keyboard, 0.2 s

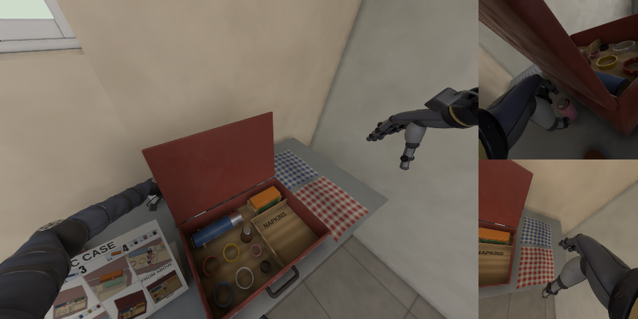R 394 264 334, 0 100 0, -5 0 100, 96, tips 15 -12 123, 21 106 124, 4 106 125, -13 107 122, -28 104 102. L -188 665 398, 36 93 -12, -93 34 -17, 38, tips 15 -10 124, 15 -83 126, 6 -43 74, -10 -40 66, -21 -39 59. Base. Head -3 42. Camera 733, 0 67 75, 100 0 0

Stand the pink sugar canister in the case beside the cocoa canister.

L> d5 f12
